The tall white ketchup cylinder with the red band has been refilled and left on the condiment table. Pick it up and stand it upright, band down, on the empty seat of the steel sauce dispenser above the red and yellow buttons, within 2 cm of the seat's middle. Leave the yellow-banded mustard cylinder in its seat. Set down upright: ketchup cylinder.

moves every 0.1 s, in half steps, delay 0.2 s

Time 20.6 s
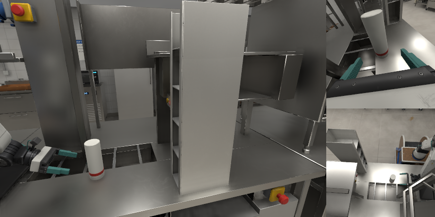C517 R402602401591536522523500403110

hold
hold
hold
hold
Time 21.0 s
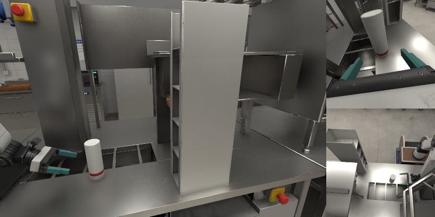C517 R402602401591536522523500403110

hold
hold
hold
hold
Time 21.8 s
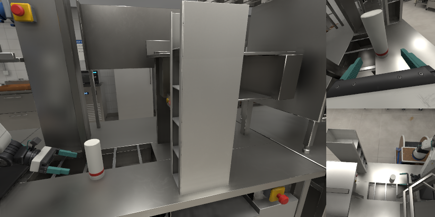C517 R402602401591536522523500403110

hold
R508506501
R516514503
R527522507
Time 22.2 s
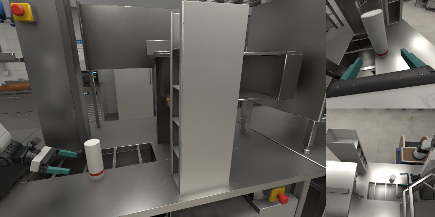C517 R403603401591536522523500403110

R537528509
R545532510
R549534511
R551534511
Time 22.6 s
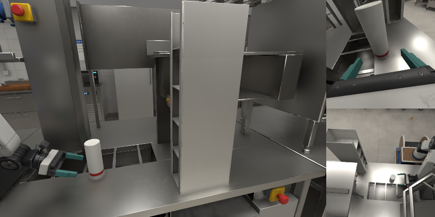C517 R411609403591536521523499403110

R549530511
R545524510
R539520509
R531514508
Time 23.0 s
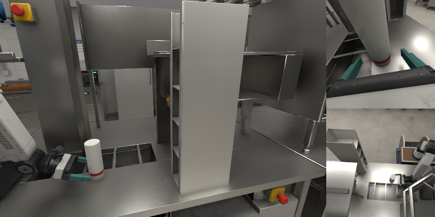C517 R421616405591536521523499403110

R523510506
R516506503
R510504502
hold
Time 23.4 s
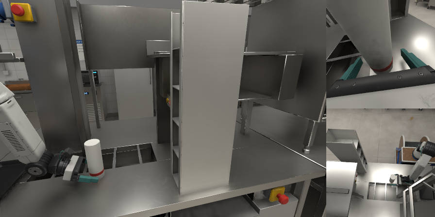C517 R427618407591536521523500403110

R502500500
hold
hold
hold
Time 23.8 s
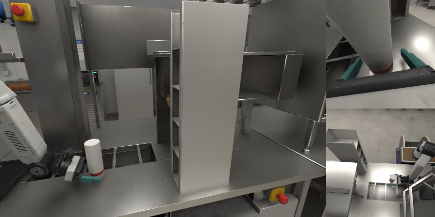C517 R428618407591536522523500403110

hold
hold
hold
hold
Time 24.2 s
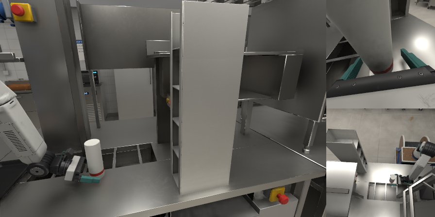C517 R428618407591536522523500403110

hold
hold
hold
hold
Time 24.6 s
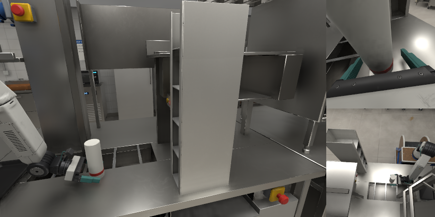C517 R428618407591536522523500403110

hold
R500500500500500500460
R500500500500500500460
R500500500500500500460
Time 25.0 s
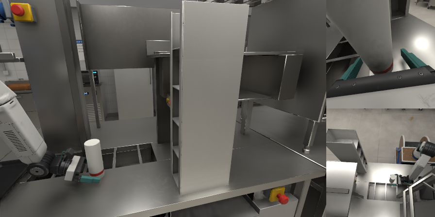C517 R428618407591536522523500403110

hold
hold
R500500500500500500460
R500500500500500500460
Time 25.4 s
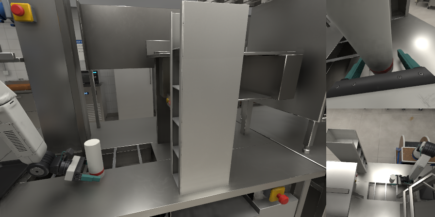C517 R428618407591536522523500403077

R500500500500500500490
R500496500500500500490
R500486500500498500490
R502472500
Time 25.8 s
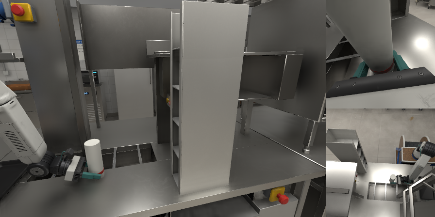C517 R428618407591536522523500403062

R506456503500496500500
R511438506500494500500
R521424510500492500500
R530414513502492498500
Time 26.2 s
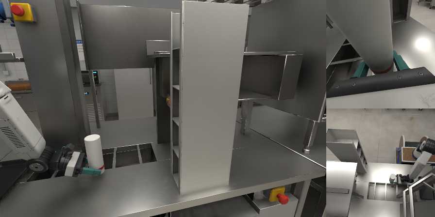C517 R429611408590536524526500403062

R542408518502490498500
R551406521500490498500
R559408523500490500500
R561412523502490500500
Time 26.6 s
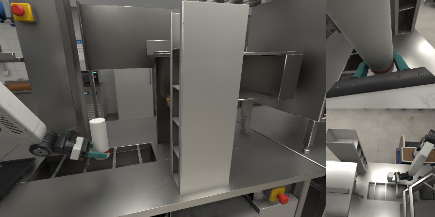C517 R437593411588536530533500405062

R563414525502492498500
R566416528500492498500
R568418528500492500500
R570420529502492500500
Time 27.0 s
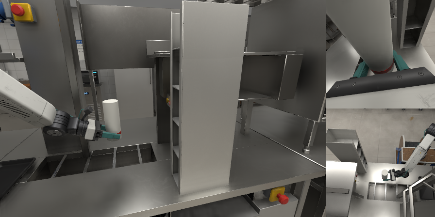C517 R453572418586536537540499408062

R570420529502492498500
R572422529502494498500
R572422529502494498500
R570426529500494498500
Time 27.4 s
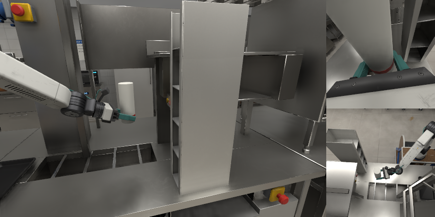C517 R469554424583536542545500411062

R561434525
R551446523502498500500
R540454517
R528464513
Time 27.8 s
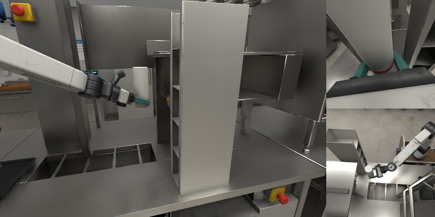C517 R483540430582536544548500412062

R519476509
R511486506
R504492503
hold
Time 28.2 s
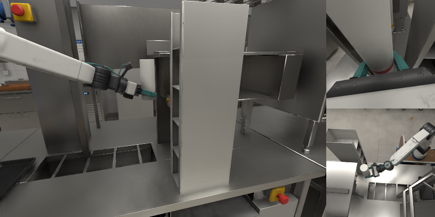C517 R487535432582536545548500412062

hold
hold
hold
hold
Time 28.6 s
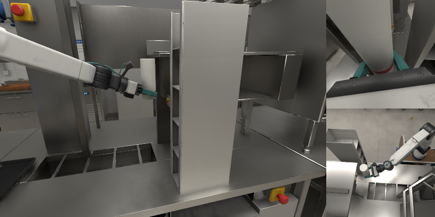C517 R488535432582536545548500412062

R506496501
R515496507
R526496513
R535496518
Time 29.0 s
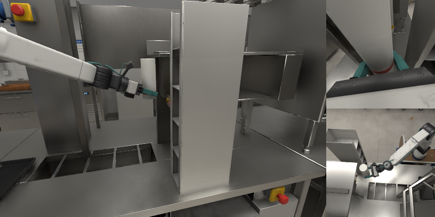C517 R489535433582536545548500412062

R545496522
R548498525
R550498525
R548496527
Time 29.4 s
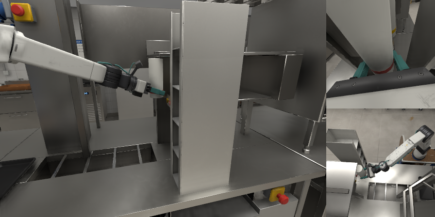C517 R499535438582536545548500412062

R548496525
R547496523
R541496521
R533496518
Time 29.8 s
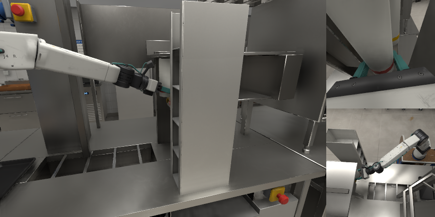C517 R510535444582536545548500412062

R526496513
R521498510
R513500506
R506502503
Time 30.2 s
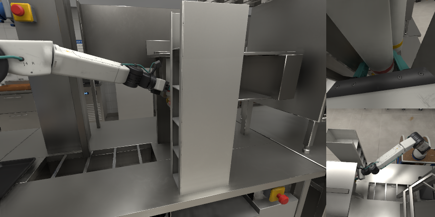C517 R516535447582536545548500412062

R500504500
hold
R498502498
R498502498500502500500
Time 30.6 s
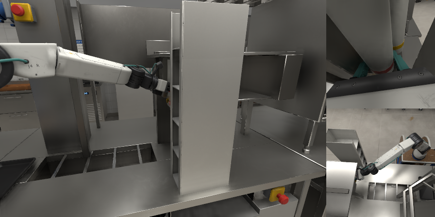C517 R517536448582536545548500412062

hold
R500502500
hold
hold
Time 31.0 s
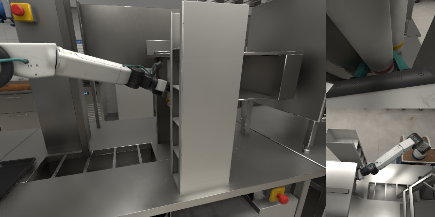C517 R517536448582536544547500412062

hold
R500498500
hold
hold
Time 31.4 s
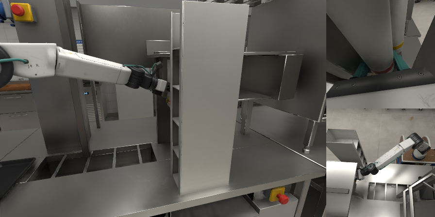C517 R517536448582536544547500412062

hold
hold
hold
hold
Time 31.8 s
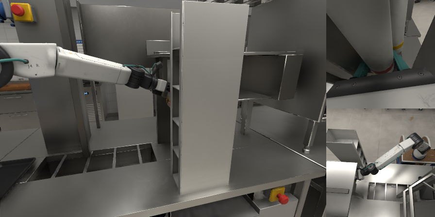C517 R517536448582536544547500412062

hold
R500500500500500500512
hold
hold
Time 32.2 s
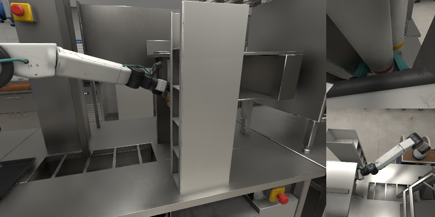C517 R517536448582536544547500412062

hold
R498500498
R494502497
R487502494
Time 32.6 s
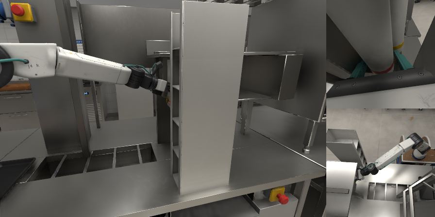C517 R517536448582536544547500412074

R478502488
R469498482
R457498478
R448498472500500500536
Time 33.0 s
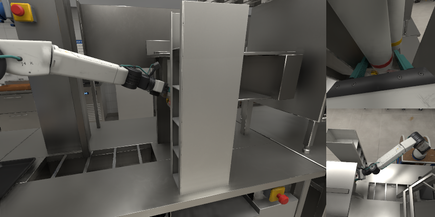C517 R513536446582535544547500412074

R439496469
R433494466
R431490463
R433490464
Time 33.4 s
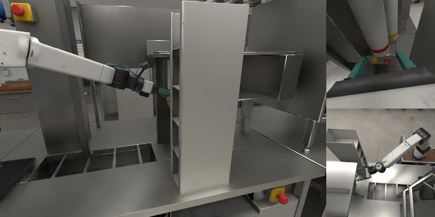C517 R499535438582535544547500412110

R444490470
R456492476
R470494485
R483494491
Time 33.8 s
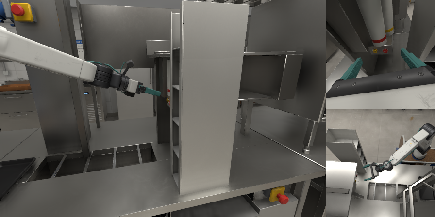C517 R487533432582535544547500412110

R493498495
hold
hold
hold
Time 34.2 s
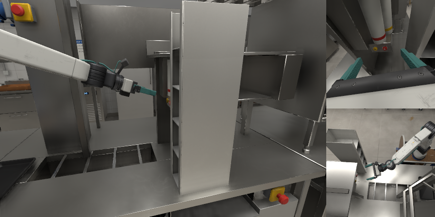C517 R484532430582535544547500412110

R500500500
hold
hold
hold
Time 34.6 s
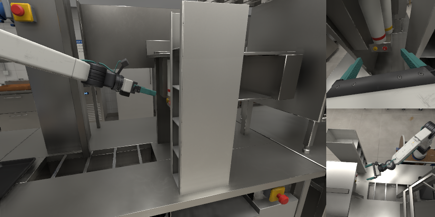C517 R484532430582536544547500412110

hold
hold
hold
hold
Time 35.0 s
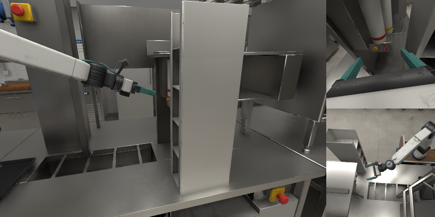C517 R484532430582536544547500412110

hold
hold
hold
hold
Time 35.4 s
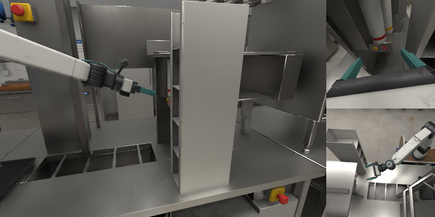C517 R484532430582536544547500412110

hold
hold
hold
hold
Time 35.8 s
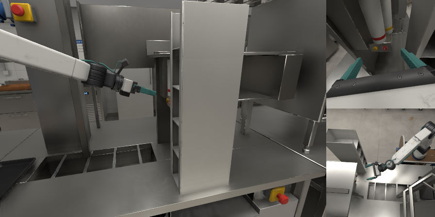C517 R484532430582536544547500412110

done
